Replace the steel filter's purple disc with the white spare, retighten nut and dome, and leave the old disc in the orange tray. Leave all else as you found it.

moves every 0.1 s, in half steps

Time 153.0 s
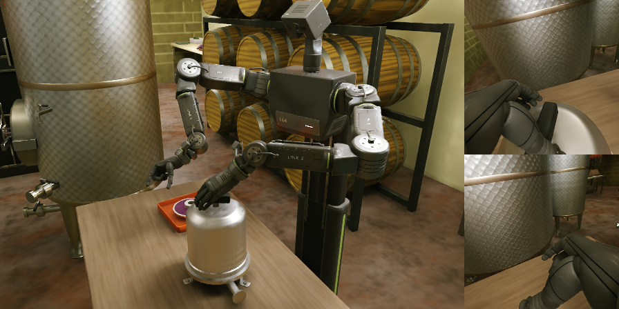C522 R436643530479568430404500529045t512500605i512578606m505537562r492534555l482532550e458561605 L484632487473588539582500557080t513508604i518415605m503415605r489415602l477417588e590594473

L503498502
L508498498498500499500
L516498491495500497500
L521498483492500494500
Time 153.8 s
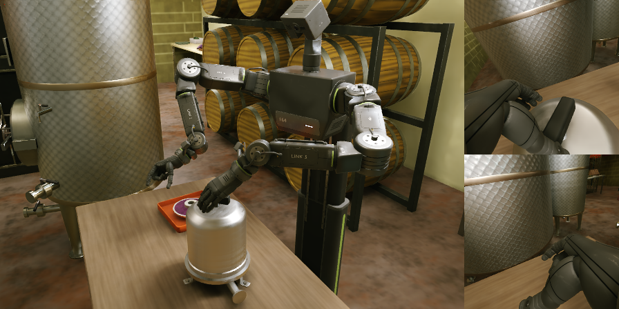C522 R436643530479568430404500529045t512500605i512578606m505537562r492534555l482532550e458561605 L487632482477591534584500555079t516507604i518415605m503415605r489415602l477417588e592592472

L498500467502512501500t494499500
L493500471505512503500t494499500
L488500475507512505500t494499500
L484500477508512506500t494498500
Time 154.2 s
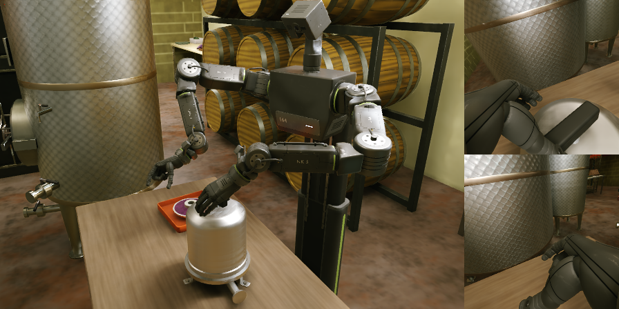C522 R436643530479568430404500529045t512500605i512578606m505537562r492534555l482532550e458561605 L486632478479590538587500549080t515511603i518415605m503415605r489415602l477417588e591592472

L481500478508510506500t493495501
L483500479t492492502
Lt492489502
Lt491486503
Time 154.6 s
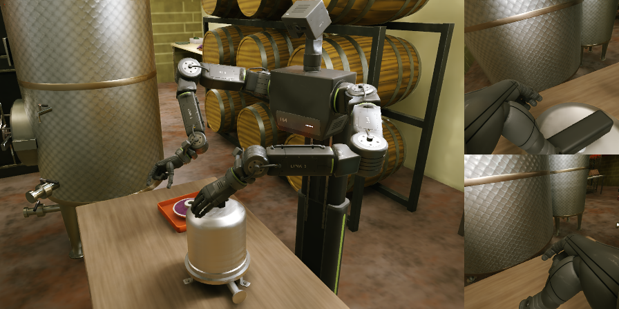C522 R436643530479568430404500529045t512500605i512578606m505537562r492534555l482532550e458562604 L483632477478588541589500546080t515516601i518415605m503415605r489415602l477417588e589593473

Lt491483504
Lt491481504
Lt491481504
Lt490480504
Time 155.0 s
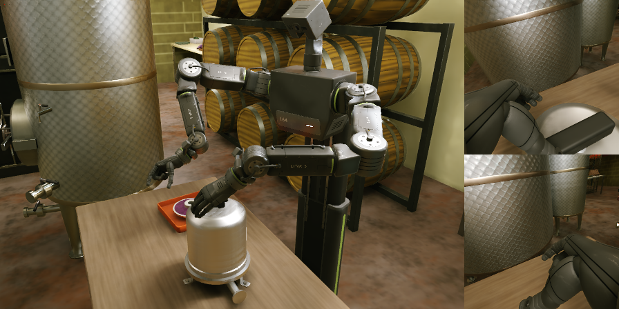C522 R436643530479568430404500529045t512500605i512578606m505537562r492534555l482532550e458562604 L483632477478588541589500546080t514514602i518415605m503415605r489415602l477417588e589593473

L493502488
L489504488
Lt490482503
hold
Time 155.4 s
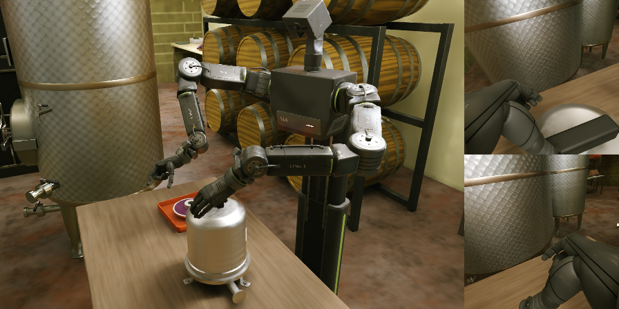C522 R436642530479568430404500529045t512500605i512578606m505537562r492534555l482532550e458562604 L483632476478588541589500547080t514515602i518415605m503415605r489415602l477417588e588593473

Lt489480504
hold
Lt489479504
Lt489477505
L494504491t488475505
L491506489t489474505
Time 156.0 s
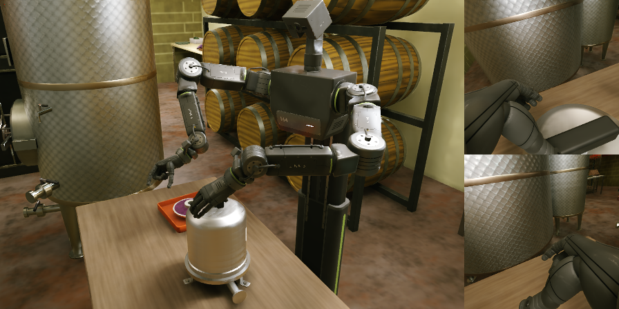C522 R436642530478568430404500529045t512500605i512578606m505537562r492534555l482532550e458562604 L483632476478588541588500547080t513517601i518415605m503415605r489415602l477417588e587593474

L489506488t489473505
L489506488t489472505
Lt489470505
Lt489469505
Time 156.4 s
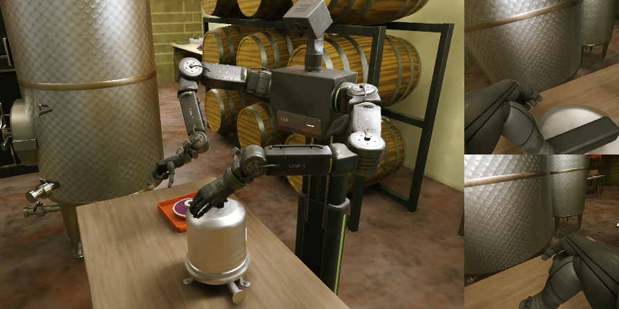C522 R437642531478568430404500529045t512500605i512579606m505537562r492534555l482532550e458562604 L482632476478588541588500547080t512517601i518415605m503415605r489415602l477417588e587593474

Lt489468505
hold
Rt500496500i500504500 Lt490467505
Rt500491499i500509499 L497506491t490466505e501496498
Rt501490498i501510498 L506506495
L516500499t490465505
Rt500497499 L522492500
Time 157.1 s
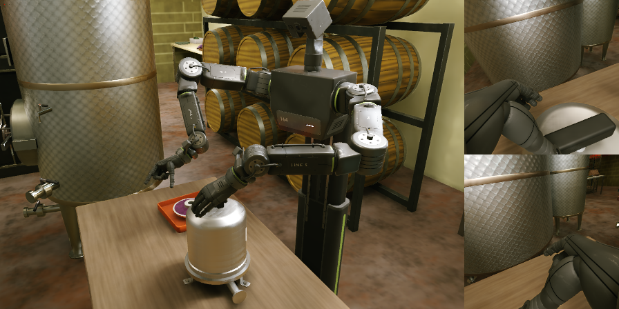C522 R436642530478568430404500529060t513490603i513589604m505537562r492534555l482532550e458562604 L484632477478588541588500547080t511508604i518415605m503415605r489415602l477417588e589593473

L521470497t490470503
L521450495503500502500t491477501i500497499m500497500r500496500l500496498
L534440482505494506500t492484501i500496499m500495500r500495500
L555442472512486511500t497489500m500496500
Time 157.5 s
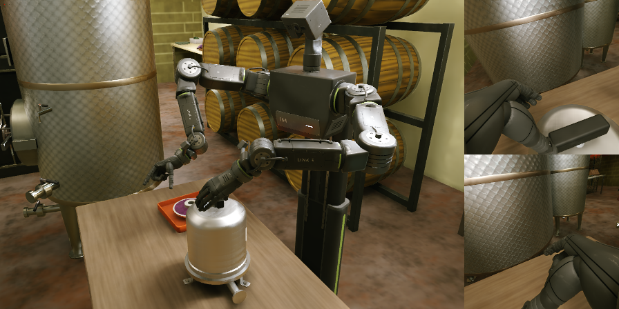C522 R435643529479568430404500529061t512489603i513589604m505537562r492534555l482532550e458562604 L488625475476587542587501549067t503491606i518411604m503411605r489411602l477413586e593590472

L580454465517476514500t500496501
L599466461520470516500t507517498e615494494
L609472458522468517500t509521498l500499500e621490500
L611476458524466519500t508518497
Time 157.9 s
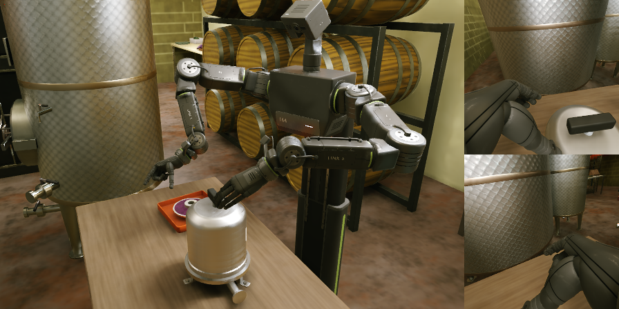C522 R436643530479568430404500529061t512489603i513589604m505537562r492534555l482532550e458561605 L502619469461580546578502562080t510504605i518411604m503411605r489410602l477413586e611589470

L608480455524466519500t504510498
L604480455522466517500
L589482462519470515500
L572486472515476513500
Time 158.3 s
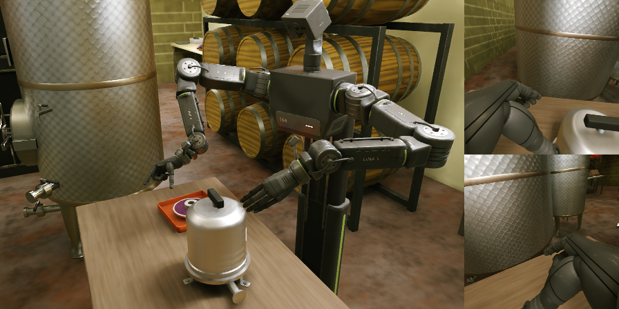C522 R436643529479568430404500529061t512489603i513589604m505537562r492534555l482532550e458561605 L518616461445570546565501576080t512510603i518411604m503411605r489410602l477413586e630587473

L545490484
L523494494
hold
hold
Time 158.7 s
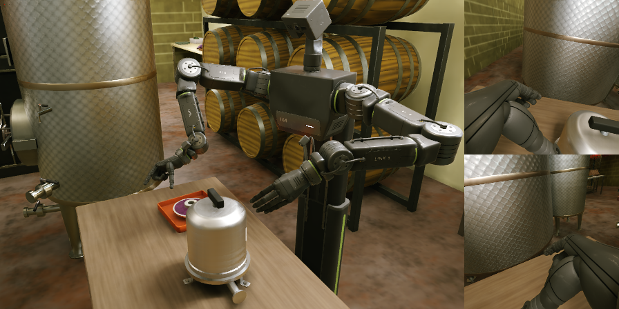C522 R436643530479568430404500529061t512489603i513589604m505537562r492534555l482532550e458561605 L522615460441567546562501578080t512510603i518411604m503411605r489410602l477413586e636586475

hold
hold
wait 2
R499498504 L499500504
L498500503
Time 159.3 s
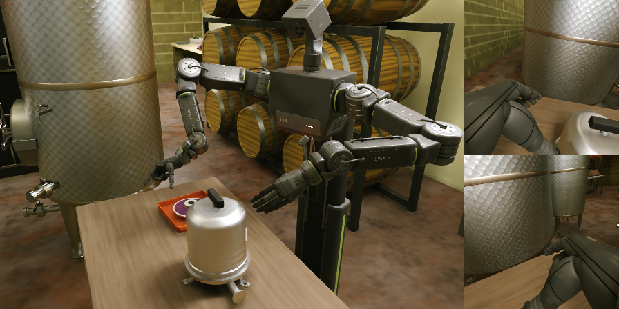C522 R436643530479568430404500529061t512489603i513589604m505537562r492534555l482532550e458561605 L522615460441567546562501578080t512510603i518411604m503411605r489410602l477413586e636586475

hold
hold
hold
hold
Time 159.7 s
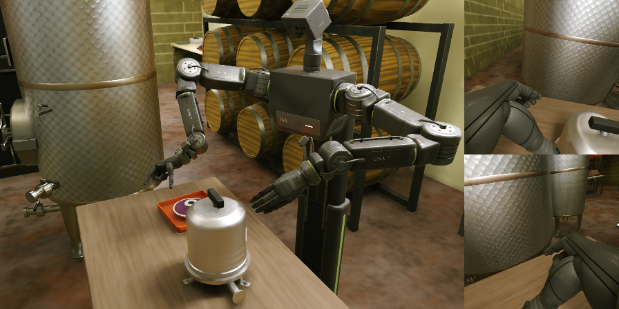C522 R436643530479568430404500529061t512489603i513589604m505537562r492534555l482532550e458561605 L521615460441567546562501578080t512510603i518411604m503411605r489410602l477413586e635586475

hold
hold
hold
hold
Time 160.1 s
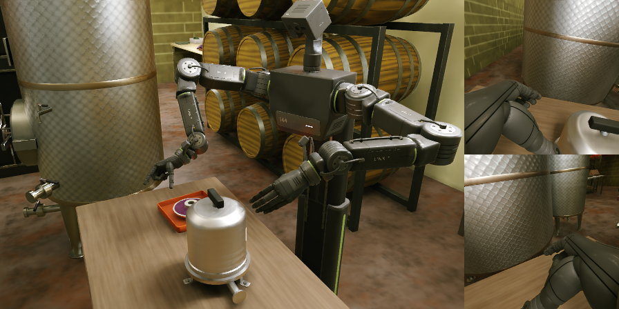C522 R436643530479568430404500529061t512489603i513589604m505537562r492534555l482532550e458561605 L521615460441567546562501578080t512510603i518411604m503411605r489410602l477413586e635586475

hold
hold
hold
hold
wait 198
done
